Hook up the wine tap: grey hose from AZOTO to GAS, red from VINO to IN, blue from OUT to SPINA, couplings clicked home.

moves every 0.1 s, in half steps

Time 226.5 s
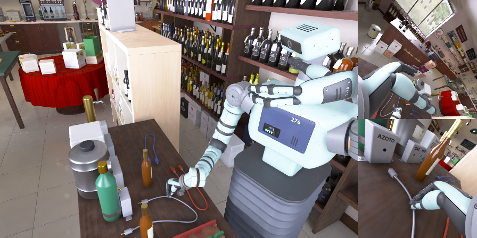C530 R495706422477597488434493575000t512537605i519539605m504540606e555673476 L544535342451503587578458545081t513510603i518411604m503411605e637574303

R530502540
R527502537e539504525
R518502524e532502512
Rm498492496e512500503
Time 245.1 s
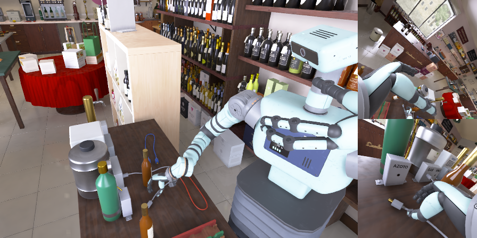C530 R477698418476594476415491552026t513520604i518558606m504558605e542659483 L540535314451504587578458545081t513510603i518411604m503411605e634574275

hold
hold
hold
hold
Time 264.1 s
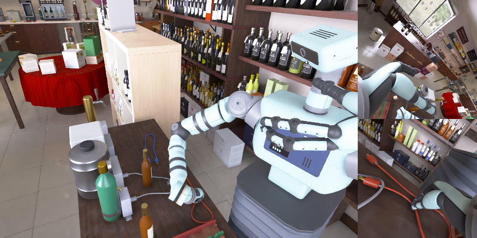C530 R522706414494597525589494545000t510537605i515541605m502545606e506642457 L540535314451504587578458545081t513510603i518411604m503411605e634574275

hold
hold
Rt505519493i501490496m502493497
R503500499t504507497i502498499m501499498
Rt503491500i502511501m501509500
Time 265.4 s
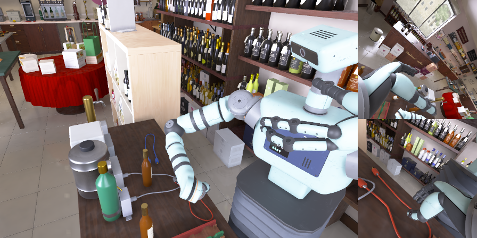C530 R526691410485595528579495561027t512520604i518559606m504559606e498632448 L540536314451504587578458545081t513510603i518411604m503411605e634574275

R504472500511468505500e479462444
R497490505511466505500e483466446
R490502508510466502500e490472451
R488506508511466501500e494474451
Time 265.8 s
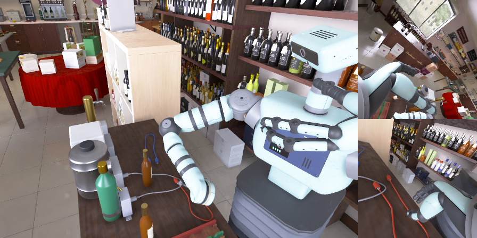C530 R525688411474592530560491579027t512520604i518559606m504559606e494624437 L540535314451504587578458545081t513510603i518411604m503411605e634574275

R488506508511466501500e495472449
R488502508511466501500
R488496508509468500500
R483492512506466496500
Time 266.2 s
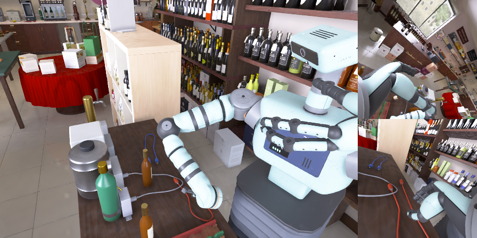C530 R522689412467589530541485590027t512520604i518559606m504559606e494618427 L540536314451504587578458545081t513510603i518411604m503411605e634574275

R478492519503466495500
R474492528499468493500e489456499
R464492534494468489500
R456500533490472484500
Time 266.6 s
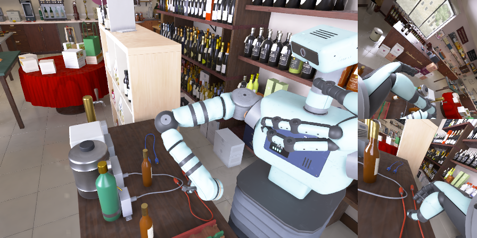C530 R515688417465592519512484598027t512520604i518559606m504559606e491609428 L540535314451504587578458545081t513510603i518411604m503411605e634574275

R452510528486476483500
R453516520487482485500
R465516510490488489500
R482510505494494495500
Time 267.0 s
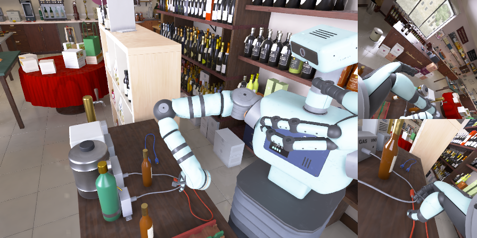C530 R505691421474596506496493600027t512520604i518559606m504559606e490604439 L540535314451504587578458545081t513510603i518411604m503411605e634574275

hold
R502496501500500500500
hold
R501498503
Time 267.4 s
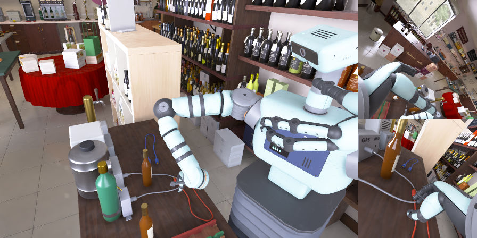C530 R505692421475597505495493600027t512520604i518559606m504559606e490604440 L540536314451504587578458545081t513510603i518411604m503411605e634574275

R493504515
R485510528
R483518532498500499500
R483528527
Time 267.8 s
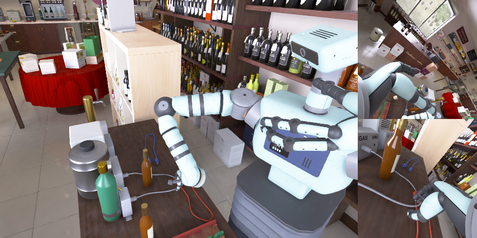C530 R502694426476597505495494600027t512520604i518559606m504559606e490604444 L540535314451504587578458545081t513510603i518411604m503411605e634574275

R488532516
R494532504500502500500
R496530498
R498524499
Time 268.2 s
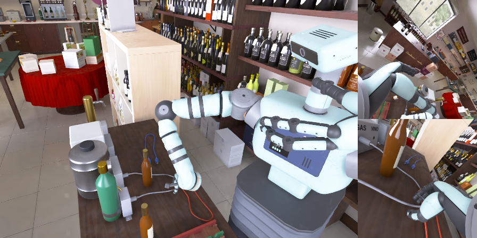C530 R499702427476597505496494600027t512520604i518559606m504559606e490609445 L540535314451504587578458545081t513510603i518411604m503411605e634574275

R500512500
R502502501
hold
Rt500502501i500496500m500497500
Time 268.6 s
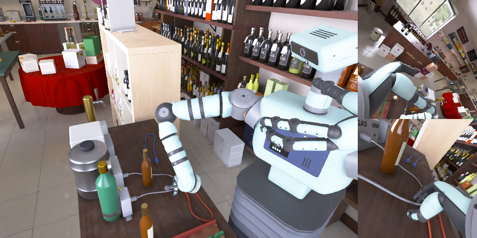C530 R499704427476597505496494600027t512520604i518559606m504559606e491611444 L540535314451504587578458545081t513510603i518411604m503411605e634574275

Rt500504501i500494500m500494500
Ri500494500
Rt500505500i500493500m500494500
Rt500506500i500493500m500494500
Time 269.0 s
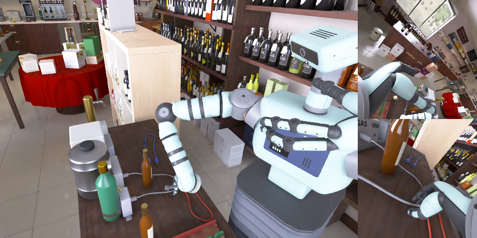C530 R499704427476597505496494600017t513524605i518552606m504553606e491611444 L540535314451504587578458545081t513510603i518411604m503411605e634574275

Rt500506500i500493500m500494500
Rt500506500i500493500m500494500
Rt500506499i500493499m500494499
Rt500506499i500492498m500494499
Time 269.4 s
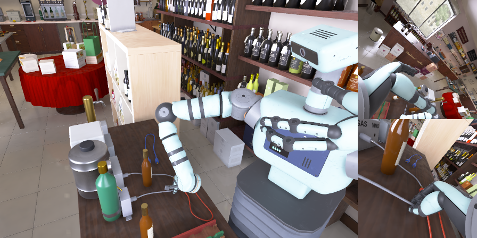C530 R499704427476597505496494600003t513530605i518544606m504547606e491611444 L540535314451504587578458545081t513510603i518411604m503411605e634574275

Rt500506499m500494499
Rt499503499m500494499
Rt499501499i499497499m500494499
Rt500505499i499496499m500498499
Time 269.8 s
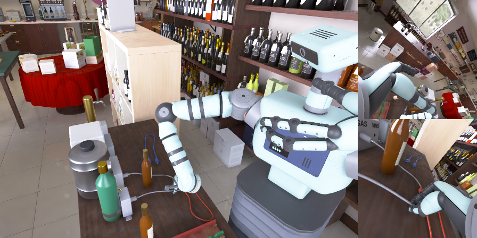C530 R499704427476597505496494600000t513529605i518542605m503542606e491611444 L540535314451504587578458545081t513510603i518411604m503411605e634574275

Rt500510497i499493497m500498498
Rt501515495i499491496m500497497
hold
hold
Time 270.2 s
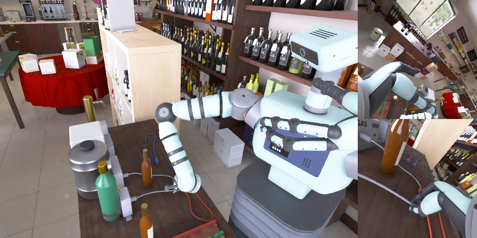C530 R499704427476597505496494600000t513532604i518542605m503542605e491611444 L540535314451504587578458545081t513510603i518411604m503411605e634574275

hold
hold
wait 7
R500480500
R498462499
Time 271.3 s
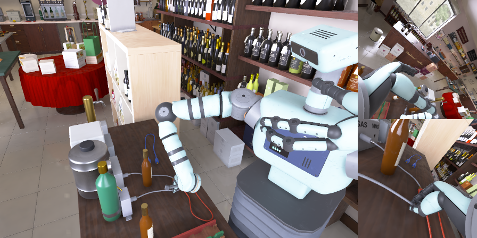C530 R499703427476597505496494600000t513532604i518542605m503542605e491609445 L540536314451504587578458545081t513510603i518411604m503411605e634574275

R497452501
R497450503500498500500
R490452513500494500500
R480458524500490500500
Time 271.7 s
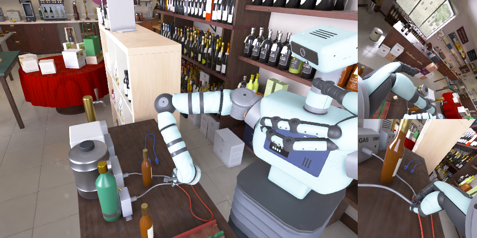C530 R498692428476597504494494600000t513532604i518542605m503542605e490601448 L540535314451504587578458545081t513510603i518411604m503411605e634574275

R472472536500484500500
R466486546500480500500
R463496551502482501500
R461502550502484501500
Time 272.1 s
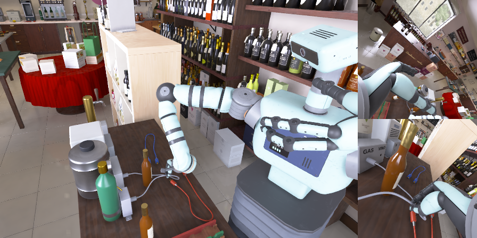C530 R490689437476597501481494598000t513532604i518542605m503542605e492594458 L540535314451504587578458545081t513510603i518411604m503411605e634574275

R459508547500488500500
R459514541
R470526528499498502500
R483536518
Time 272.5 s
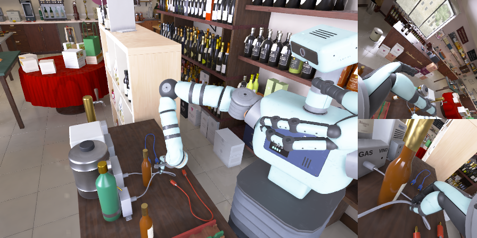C530 R482693446476597500475494597000t513532604i518542605m503541604e494593464 L540535314451504587578458545081t513510603i518411604m503411605e634574275

R492538507
R499538502
R502536501
R502530501
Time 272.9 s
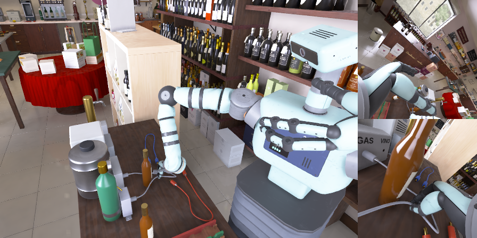C530 R480703447475597500475494597000t513532604i518542605m503541604e493600462 L540536314451504587578458545081t513510603i518411604m503411605e634574275

R504516502
hold
hold
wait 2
R502496501
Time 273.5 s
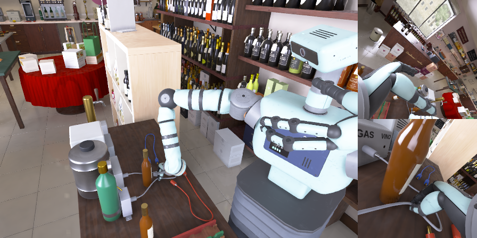C530 R480705447475597499475494597000t514532604i518542605m503541604e493602461 L540535314451504587578458545081t513510603i518411604m503411605e634574275

Rt500506498i499497499m500503500
R502494501t499496500i500508501m500511501
R503492499t499489500i500515500m500516501
R506484501t500488500i500517500
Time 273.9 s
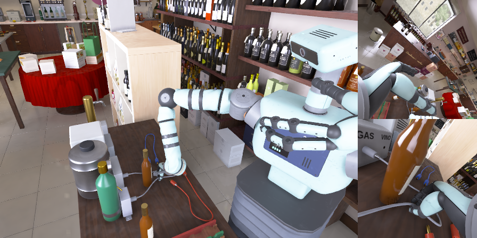C530 R481704447475597499475494597013t512526604i518551606m503553605e493602461 L540535314451504587578458545081t513510603i518411604m503411605e634574275

R508470502500502500500i500512499m500508500
R509456500502512501500i500505500
R510446498501524503500t500499500
R511446494501530503500
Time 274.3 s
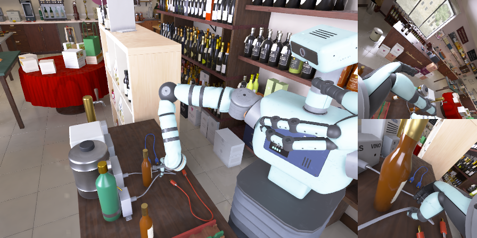C530 R482694447474597503487494599026t513520604i518559605m503558605e493596464 L540535314451504587578458545081t513510603i518411604m503411605e634574275

R516450490501534503500
R521458488501536503500
R526468488501536503500
R526476486501536503500
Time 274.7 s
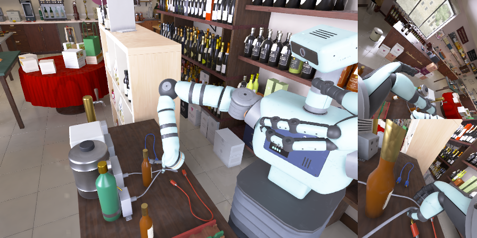C530 R487686444474596510515493599026t513520604i518559606m503558605e493592464 L540536314451504587578458545081t513510603i518411604m503411605e634574275

R529482485501536503500
R532488484502536501500
R533494482504536502500
R533502482503536503500
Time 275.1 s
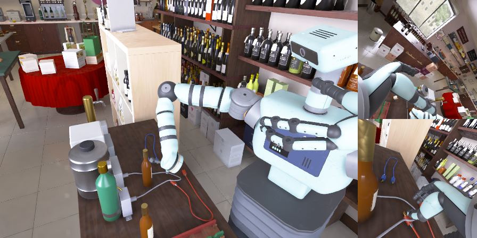C530 R494684440476595519542492590026t513520604i518559606m503558605e492594461 L540535314451504587578458545081t513510603i518411604m503411605e634574275

R533510482501534503500
R533518482502534501500
R533526482502536501500
R529534485502536501500
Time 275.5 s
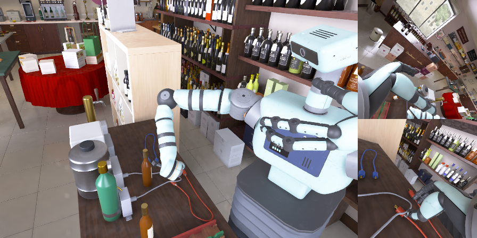C530 R501690436481595527565492575026t513520604i518559606m503558605e492601458 L540535314451504587578458545081t513510603i518411604m503411605e634574275

R525538489501534503500
R517540492501530503500
R509534495500522500500
R503518499500512500500
